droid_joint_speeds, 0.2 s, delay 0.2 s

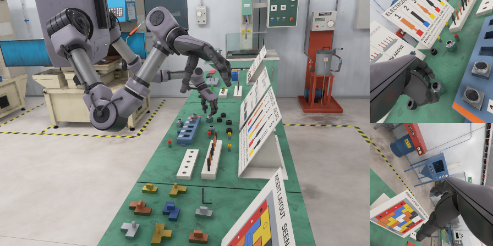R joints 25 32 122 -7 -104 -2, 483 -506 468, 2 -57 -82, 96 -23 19, 96, tips 15 -12 123, 26 105 124, 5 106 125, -16 106 122, -40 102 103. L joints 20 24 67 54 -68 -60, 535 389 63, 0 0 -100, -71 71 0, 38, tips 15 -20 124, 23 -73 125, 5 -73 125, -11 -40 66, -27 -38 59. Torso joints 638. Base. Camera 453 -1246 666, -4 93 -38, 100 1 -6

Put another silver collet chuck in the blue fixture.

[0.00, 0.00, 0.00, 0.00, 0.00, 0.00, 0.00, 0.000, 0.000, 0.000, 0.000, 0.000, 0.000, 0.000, 0.000, 0.000, 0.000, 0.000, 0.000, 0.000, 0.000, 0.000, 0.04, -0.03, -0.13, 0.00, 0.05, -0.08, 0.75, 0.000, -0.014, 0.000, -0.002, 0.018, 0.000, 0.000, 0.020, 0.000, 0.000, 0.000, 0.000, 0.000, 0.000, 0.000, 0.000, 0.000, 0.000, 0.00]
